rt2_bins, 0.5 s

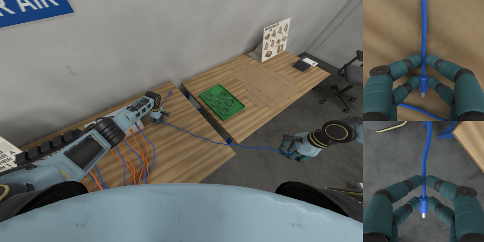R 272 -461 1052, 0 0 -100, 97 -22 0, 2, tips 19 -8 130, 19 10 130, -19 12 131, -19 -12 131. L 546 152 864, 0 0 -100, -92 40 0, 3, tips 19 9 130, 19 -10 130, -19 -12 130, -19 13 130. Base. Head 0 60. Camera 120 -2 1576, 51 0 -86, 0 -100 0

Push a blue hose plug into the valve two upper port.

0 133 138 129 128 129 136 255 128 128 128 128 128 128 128 128 128 128 128 128 111 119 176 128 128 128 255 128 127 127 128 130 127 128 130 126 128 126 127 128 128 128 128 128
